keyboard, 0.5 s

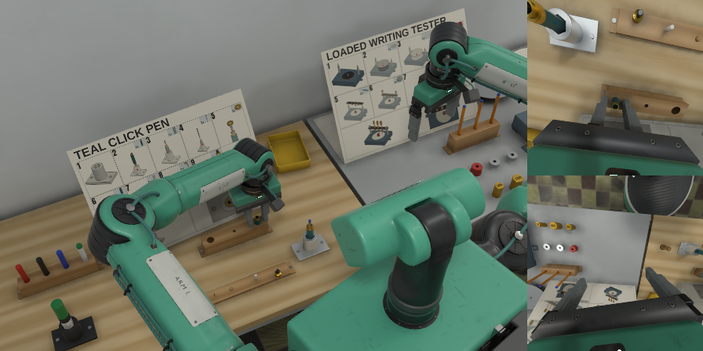R 323 965 1011, 0 100 0, -79 0 -61, 110. L -76 1168 917, -1 100 0, -92 -1 -40, 28. Camera 2035, -4 74 67, 100 5 0

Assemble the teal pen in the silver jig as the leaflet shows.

L> x18
